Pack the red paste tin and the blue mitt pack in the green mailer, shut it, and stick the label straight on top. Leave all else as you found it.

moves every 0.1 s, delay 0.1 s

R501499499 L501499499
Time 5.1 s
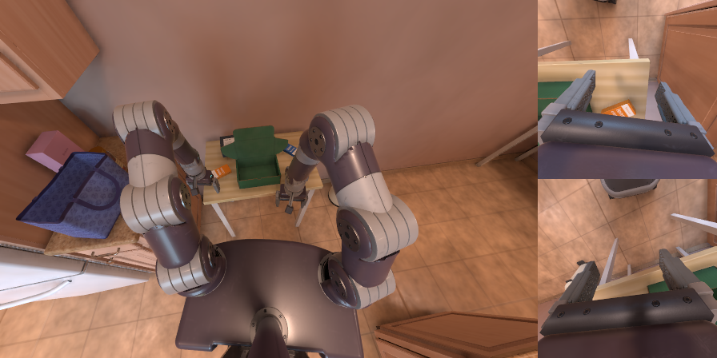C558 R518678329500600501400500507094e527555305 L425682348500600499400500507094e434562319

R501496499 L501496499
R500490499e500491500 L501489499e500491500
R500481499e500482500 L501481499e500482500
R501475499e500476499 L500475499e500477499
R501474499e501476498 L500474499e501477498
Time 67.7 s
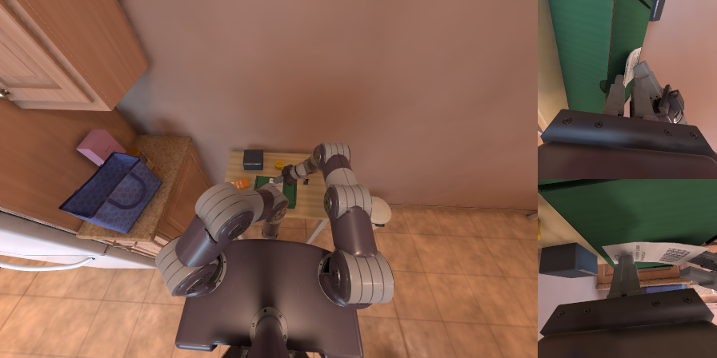C558 R504707376430571509494507400000e545606335 L504704354512539591505408539015e496614300

L489484477
L478477484500500500500
R499502498 L465472496499501500514
R499496497 L457473506496504498500
R499491494 L453479512493506497525
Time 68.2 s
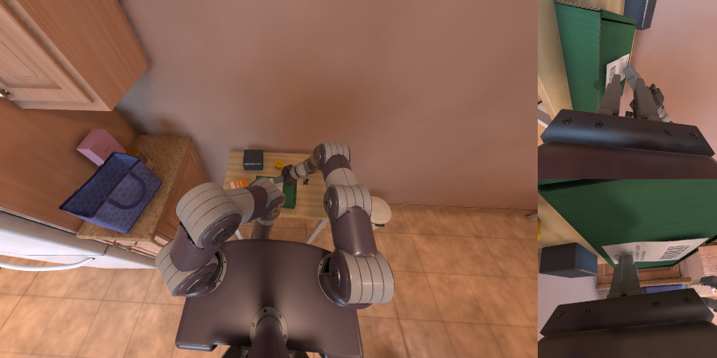C558 R504706376431571509494507400000e544606335 L493694347514541590506409540029e492604298

R497490483 L452484515489509495500
R496497470 L453487515488511494517
R497505475 L456488514488512494500
R499510488 L461490513489511495505
R500508497 L471492510492508497500
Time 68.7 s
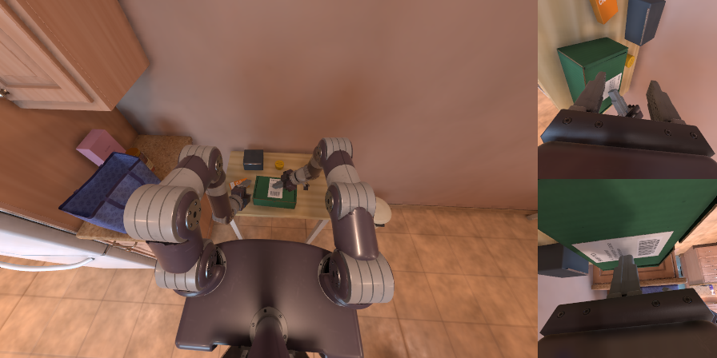C558 R503707367431572509494507400000e544602334 L469686356535556575506419558070e449585314

L481495506494505499500
R501496498 L492498502
R500491494 L498499501499501500500
R498491482
R497497470
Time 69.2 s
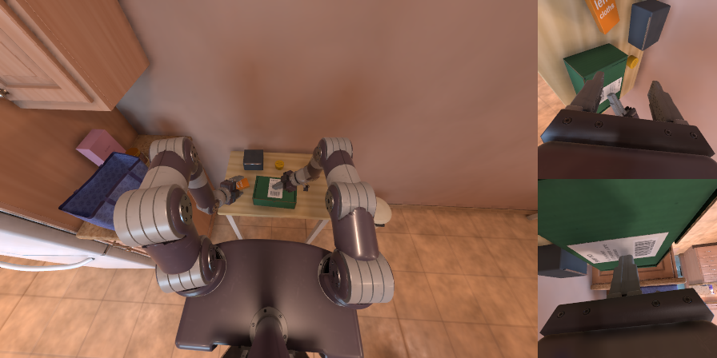C558 R503705365431572509494507400000e544600333 L464685357539560570508422562070e441582313

R497506475
R498511488
R500508497
R501503499
hold
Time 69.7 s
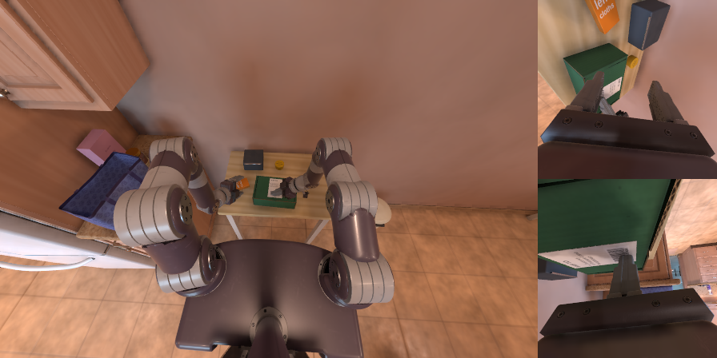C558 R502707358431571509494507400000e543600333 L464685357539560570508422562070e441582314

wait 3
L502499500
hold
L502499500
hold
hold
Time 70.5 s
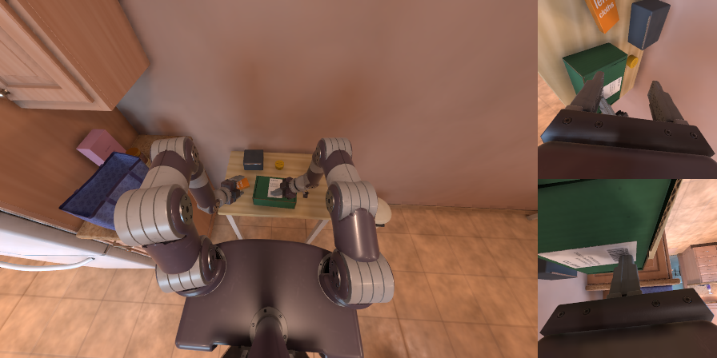C558 R502707358430571509494507400000e543600333 L464685358539560570508422562070e442582314

R501496499
R502489499500500499510
R508477499500500499509
R516468497500500500528
R530466495
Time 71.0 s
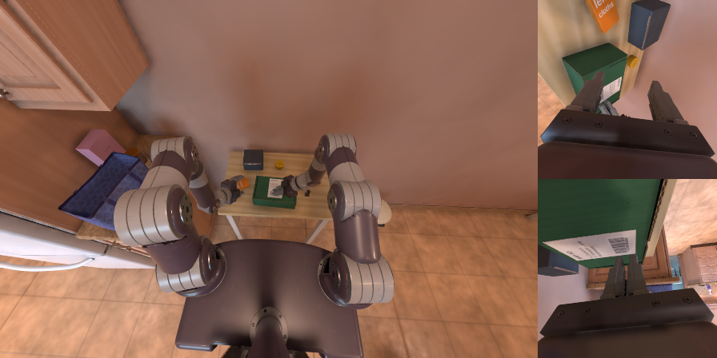C558 R504701357431572509494507400011e544595331 L464685357539560570508422562070e442582313

R541470493500500500522
R547473493
R548474494500499500517
R545475494
R539478494499500500505
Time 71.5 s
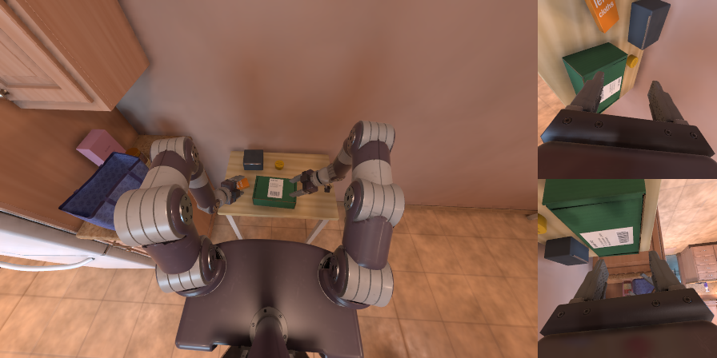C558 R525686355431572510494508400065e559581327 L464685357539560570508422562070e441582314

R529484495
R518490497
R509495498
hold
R500499499
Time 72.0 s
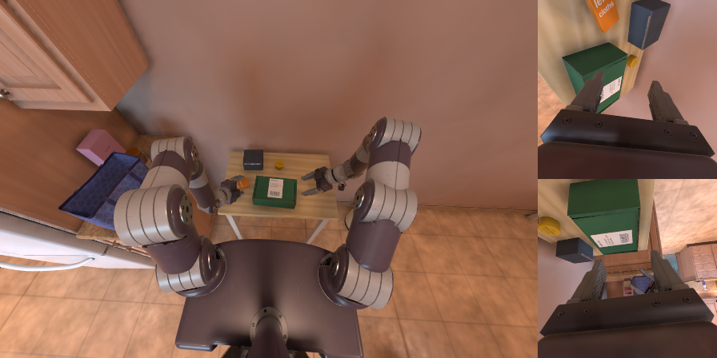C558 R536681353431572509494507400070e568575322 L464685358539560570508422562070e441582314

hold
hold
R500499499
hold
hold
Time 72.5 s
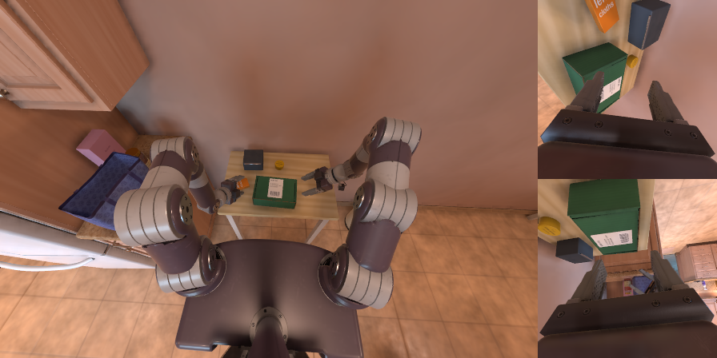C558 R536681353431572509494506400070e568575322 L464685357539560570508422562070e441582314

hold
hold
hold
hold
hold
